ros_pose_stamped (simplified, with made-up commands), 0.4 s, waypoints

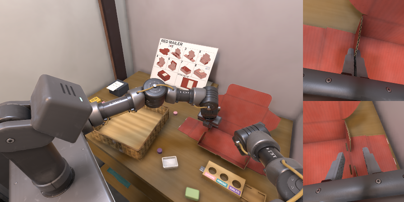R 757 -136 100, 72 2 -69, 26 -94 24, 40. L 736 94 53, 39 12 -91, 28 -96 0, 2. Base. Camera 132 -267 751, 42 66 -62, 82 -57 -5
right_pose: {position: {x: 0.7569, y: -0.1358, z: 0.1000}, orientation: {x: 0.904, y: 0.169, z: 0.389, w: 0.060}}
right_gripper: {position: 0.0399}
left_pose: {position: {x: 0.7360, y: 0.0935, z: 0.0531}, orientation: {x: -0.968, y: -0.140, z: -0.204, w: 0.032}}
left_gripper: {position: 0.0020}
base: {forward: 0.0000, left: 0.0000, turn_left: 0.000}

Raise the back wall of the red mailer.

right_pose: {position: {x: 0.7617, y: -0.1392, z: 0.0569}, orientation: {x: 0.898, y: 0.170, z: 0.399, w: 0.067}}
left_pose: {position: {x: 0.7355, y: 0.0935, z: 0.0470}, orientation: {x: -0.971, y: -0.136, z: -0.196, w: 0.029}}
left_gripper: {position: 0.0000}
base: {forward: -0.0001, left: 0.0000, turn_left: 0.000}
